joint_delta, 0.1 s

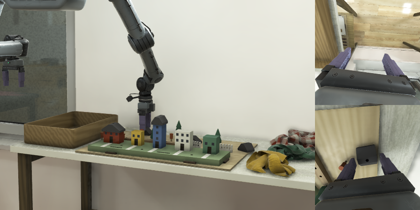R joints 31 15 -42 40 -46 -45 153, 482 -221 48, 0 0 -100, 99 13 0, 71. L joints -14 15 7 110 66 -108 -75, 300 419 239, 0 0 -100, 11 99 0, 94. Torso joints 703. Base. Camera -1746 -1240 517, 91 39 -15, 40 -92 1

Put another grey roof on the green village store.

R511479493441536526465475 B500500500
